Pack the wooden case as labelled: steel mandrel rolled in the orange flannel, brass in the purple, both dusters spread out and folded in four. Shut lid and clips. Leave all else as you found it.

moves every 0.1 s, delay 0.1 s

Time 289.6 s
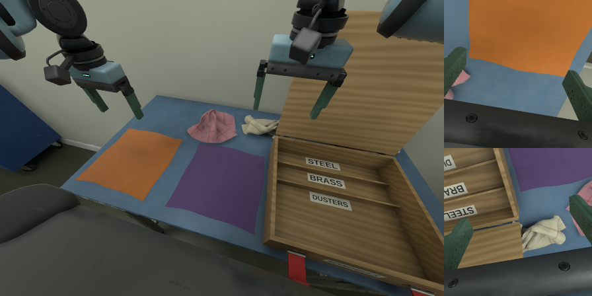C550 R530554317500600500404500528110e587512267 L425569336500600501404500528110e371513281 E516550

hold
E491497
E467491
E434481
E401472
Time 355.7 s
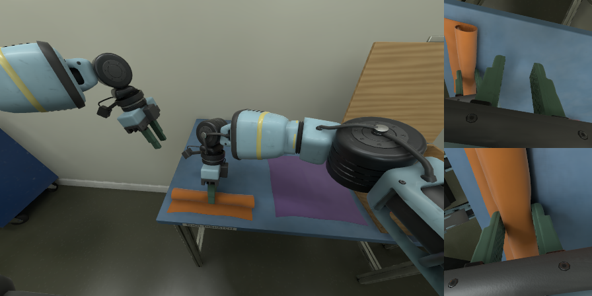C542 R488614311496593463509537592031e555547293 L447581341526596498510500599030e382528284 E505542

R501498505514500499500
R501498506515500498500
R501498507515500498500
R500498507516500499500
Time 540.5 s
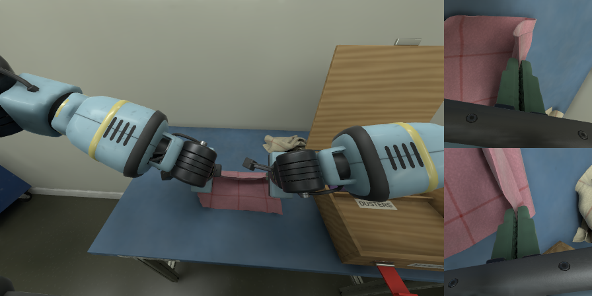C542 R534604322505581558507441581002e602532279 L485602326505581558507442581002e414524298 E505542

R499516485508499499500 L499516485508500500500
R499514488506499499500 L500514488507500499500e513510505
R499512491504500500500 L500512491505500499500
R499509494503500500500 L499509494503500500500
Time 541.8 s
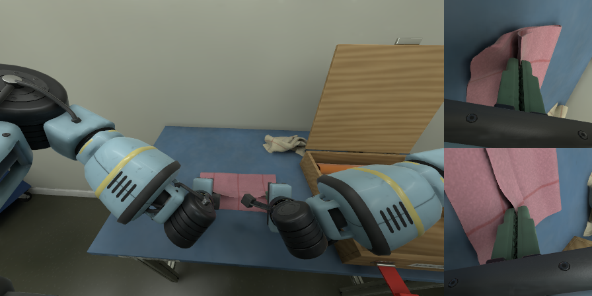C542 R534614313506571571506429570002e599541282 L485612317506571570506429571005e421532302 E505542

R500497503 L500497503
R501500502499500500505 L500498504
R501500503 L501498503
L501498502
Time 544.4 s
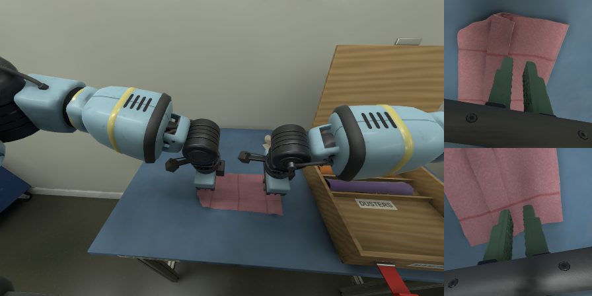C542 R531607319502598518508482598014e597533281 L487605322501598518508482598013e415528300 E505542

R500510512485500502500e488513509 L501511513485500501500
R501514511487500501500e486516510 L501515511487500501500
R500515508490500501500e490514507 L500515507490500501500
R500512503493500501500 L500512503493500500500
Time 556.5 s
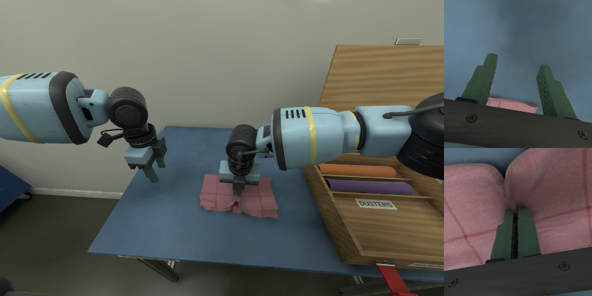C542 R508616317500600500599500489003e576536290 L447595322501600500508500600046e381528284 E505542

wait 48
R500503500
R500500500
R500496500
R500491500
R500486500e500490498
R500483500e501487497
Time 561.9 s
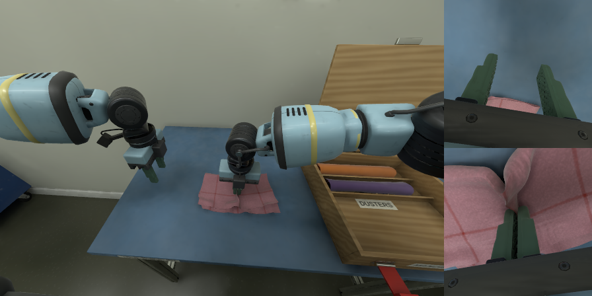C542 R508614316500600500599500489002e576534290 L447595321501600500508500600046e381528284 E505542

R500480500 L500501500
R500478500
R500476499
R500475499
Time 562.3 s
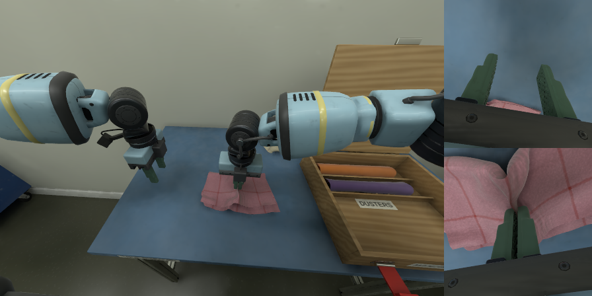C542 R509604316500600500599500489002e577528288 L447595322501600500508500600046e381528284 E505542

R501473500
R500471500
R500470500
R500468500
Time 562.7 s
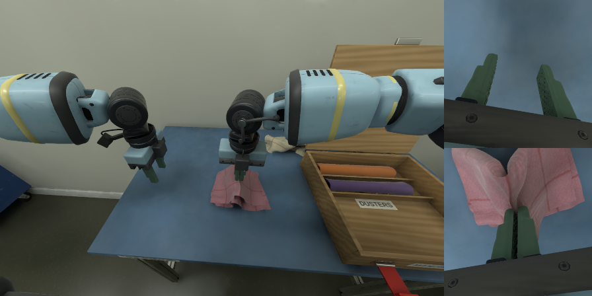C542 R509594316500600500599500489002e577524287 L447595322501600500508500600046e381528284 E505542

R500469499
R500471499
R501477500
R500483500
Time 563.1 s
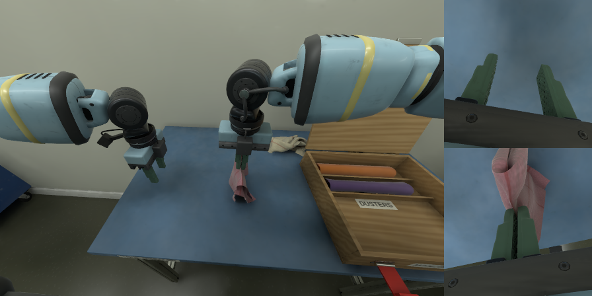C542 R509581316500600500599500489002e578518284 L447595322501600500508500600046e381528284 E505542

R500491500
hold
hold
hold
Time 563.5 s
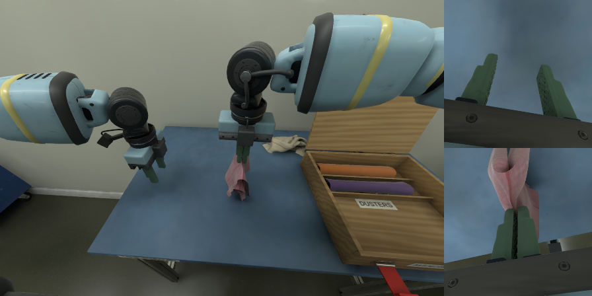C542 R509576316500600500599500489002e578516284 L447595322501600500508500600046e381528284 E505542

hold
hold
hold
hold
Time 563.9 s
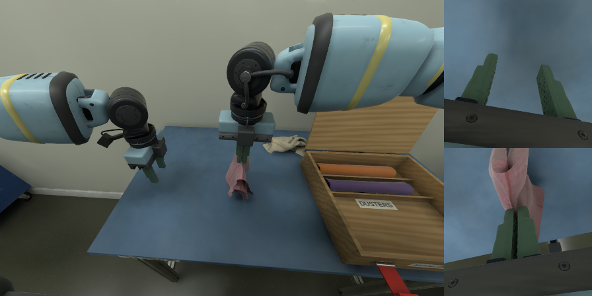C542 R509576316500600500599500489002e578516284 L447595322501600500508500600046e381528284 E505542

hold
hold
hold
hold
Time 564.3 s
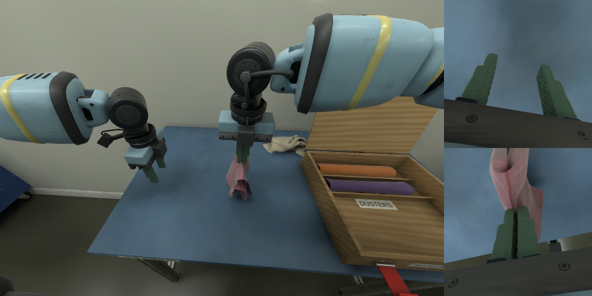C542 R509576316500600500599500489002e578516284 L447595322501600500508500600046e381528284 E505542

hold
hold
hold
hold
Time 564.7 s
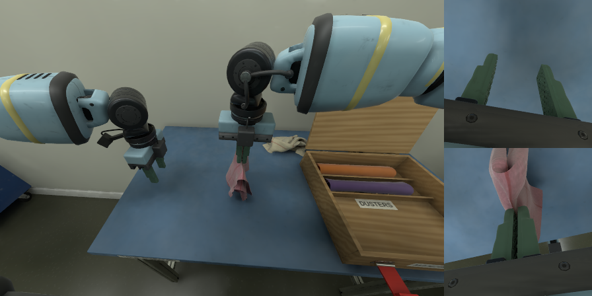C542 R509576316500600500599500489002e578516284 L447595322501600500508500600046e381528284 E505542

hold
R506500498
R513501495e514496494
R522501492
R528502489500499500500
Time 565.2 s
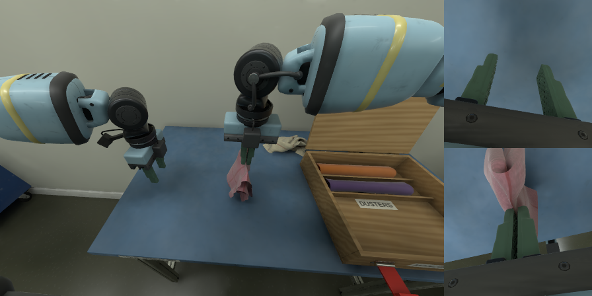C542 R513576314500600500599500489002e581516283 L447595322501600500508500600046e381528284 E505542

R533502487500498500500
R536502485
R538503483499499501500
R539504482499500502500
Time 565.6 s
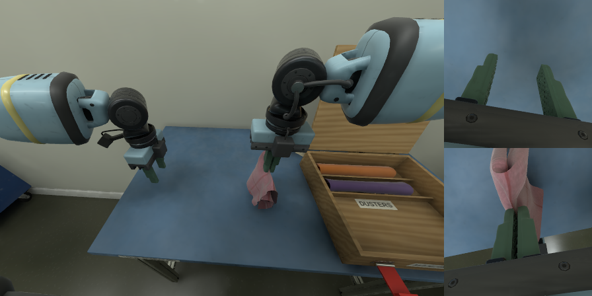C542 R527577308500600500600500491002e594516277 L447595322501600500508500600046e381528284 E505542

R540504481500500503500
R540504482500500503500e538508471
R538505484500500502500e535508470
R537505487500500503500e532512470
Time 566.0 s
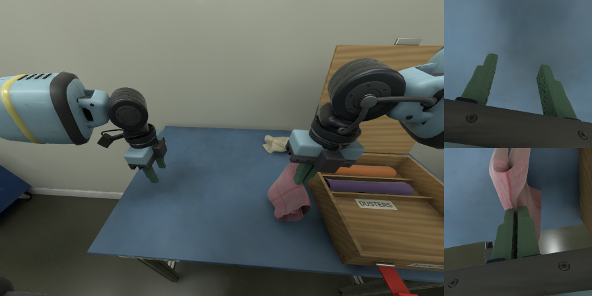C542 R544579301495600501600505491002e612520266 L447595322501600500508500600046e381528284 E505542

R536504490500500503500
R534504492500500504500
R532504493500500504500
R532504494500500504500
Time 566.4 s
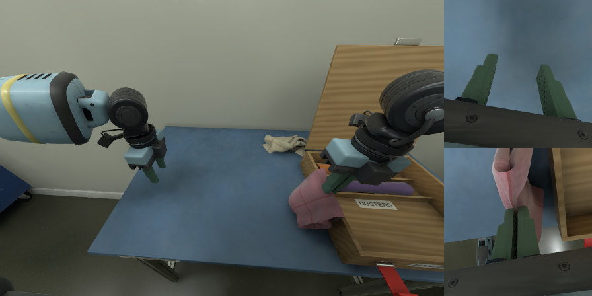C542 R559581296490599501599510492002e625526252 L447595322501600500508500600046e381528284 E505542

R531504496500500503500
R530504497500500503500
R528504497500500503500
R527504497500500503500
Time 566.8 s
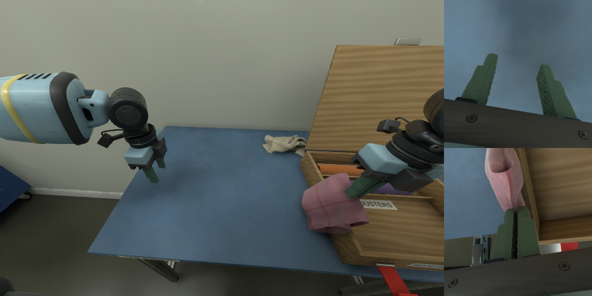C542 R573583294484599501598516492002e633533240 L447595322501600500508500600046e381528284 E505542

R527504498500500503500
R527504498500500503500
R527505498500500503500
R528506498500500502500
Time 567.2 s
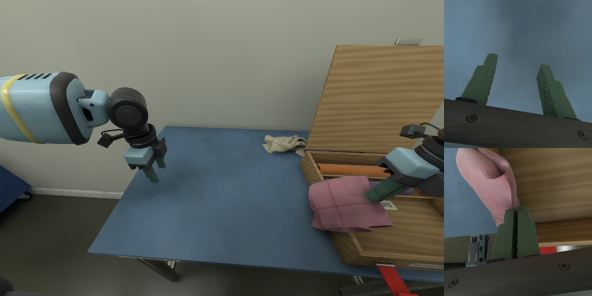C542 R586585293479598502597521492002e638540229 L447595322501600500508500600046e381528284 E505542

R528508498500500501500
R527509498500500501500
R526509498500500501500
R525509498500500501500
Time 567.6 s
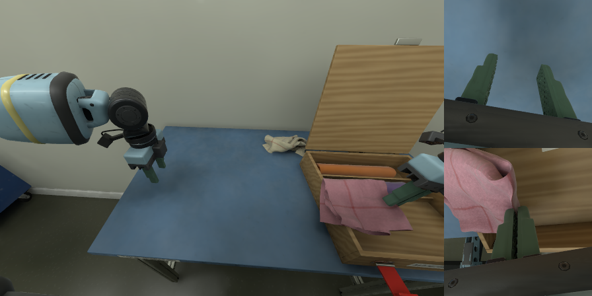C542 R597589293477597502597523492002e640544222 L447595322501600500508500600046e381528284 E505542

R524510498
R523512498
R521511499
R518510499
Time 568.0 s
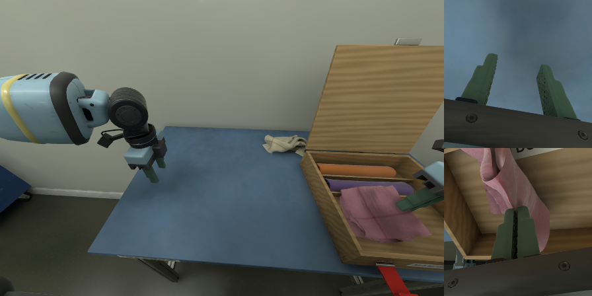C542 R606593292477597502597524492002e640546218 L447595322501600500508500600046e381528284 E505542

R513508499
R509506499
R505503500
hold
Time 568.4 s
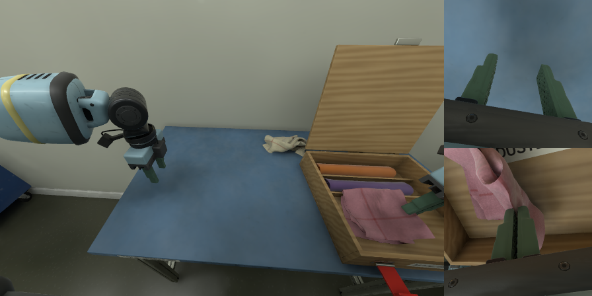C542 R612596292477597502597524492002e641547216 L447595322501600500508500600046e381528284 E505542

hold
hold
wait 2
R503502499
R506503497
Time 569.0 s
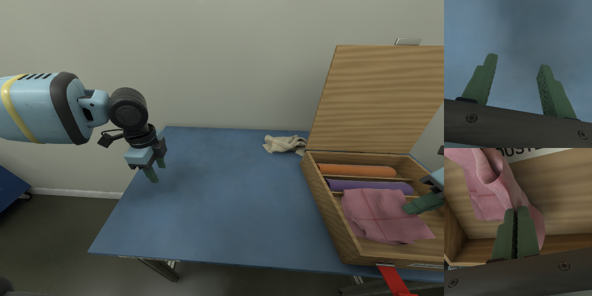C542 R612596292477597502597523492002e641547216 L447595322501600500508500600046e381528284 E505542

R511505495501499501500
R514507494501498501500
R517509494500498500500
R518510495500498499500
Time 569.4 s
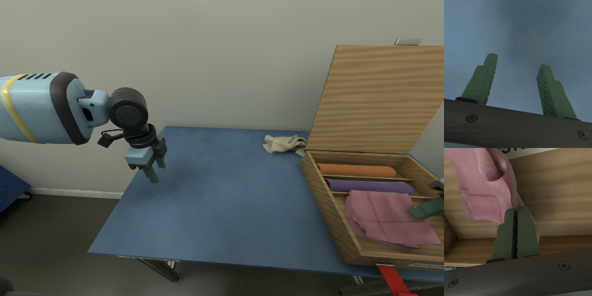C542 R617599290476597502597524494002e641548213 L447595322501600500508500600046e381528284 E505542

R519511496
R519512496500499499500
R520513496500499499500
R519512497
